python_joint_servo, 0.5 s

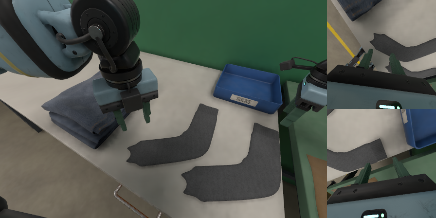R joints 131 51 -90 90 -84 96 -21, 563 -319 914, -1 3 -100, 87 -50 -2, 62. L joints 135 35 -80 118 -74 99 119, 417 119 968, 1 -1 -100, 56 -83 1, 48. Torso joints 319. Base. Head 10 45. Camera 222 14 1222, 70 12 -71, 17 -98 0
right.servo_j([2.282, 0.895, -1.562, 1.568, -1.459, 1.672, -0.370])
right.gripper.move(0.062)
left.servo_j([2.352, 0.611, -1.403, 2.057, -1.288, 1.730, 2.077])
left.gripper.move(0.048)
torso.move(0.319)
base.move(0.000, 0.000, 0.000)
head.move(0.174, 0.787)

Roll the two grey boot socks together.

right.servo_j([2.256, 0.873, -1.600, 1.545, -1.457, 1.636, -0.434])
right.gripper.move(0.059)
left.servo_j([2.287, 0.405, -1.434, 2.097, -1.372, 1.634, 2.126])
torso.move(0.321)
head.move(0.173, 0.788)
